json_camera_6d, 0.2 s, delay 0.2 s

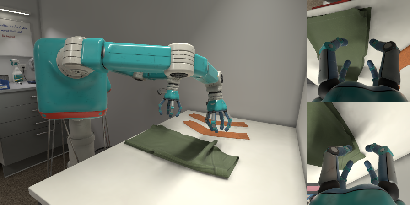R 283 114 832, 11 99 0, 77 -8 -63, 46, tips 0 -30 123, 30 0 123, 0 30 123, -30 0 123. L 83 60 1020, -13 99 7, -9 -9 99, 69, tips 0 41 123, 41 0 123, 0 -41 123, -41 0 123. Base. Camera 1177, 2 -98 -21
{"right": {"position": [0.283, 0.114, 0.832], "rotation": [0.630, -0.074, 0.773, 0.768, -0.085, -0.634], "gripper": 0.046, "thumb": [0.000, -0.030, 0.123], "index": [0.030, 0.000, 0.123], "middle": [0.000, 0.030, 0.123], "ring": [-0.030, 0.000, 0.123]}, "left": {"position": [0.083, 0.060, 1.020], "rotation": [-0.987, -0.126, -0.095, -0.085, -0.085, 0.993], "gripper": 0.069, "thumb": [0.000, 0.041, 0.123], "index": [0.041, 0.000, 0.123], "middle": [0.000, -0.041, 0.123], "ring": [-0.041, 0.000, 0.123]}, "base": [0.000, 0.000, 0.000]}

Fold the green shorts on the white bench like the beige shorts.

{"right": {"position": [0.288, 0.118, 0.839], "rotation": [0.808, -0.084, 0.584, 0.574, -0.115, -0.811], "gripper": 0.046, "thumb": [0.000, -0.030, 0.123], "index": [0.030, 0.000, 0.123], "middle": [0.000, 0.030, 0.123], "ring": [-0.030, 0.000, 0.123]}, "left": {"position": [0.082, 0.060, 1.020], "rotation": [-0.987, -0.126, -0.095, -0.085, -0.085, 0.993], "gripper": 0.069, "thumb": [0.000, 0.041, 0.123], "index": [0.041, 0.000, 0.123], "middle": [0.000, -0.040, 0.124], "ring": [-0.042, 0.000, 0.123]}, "base": [0.000, 0.000, 0.000]}
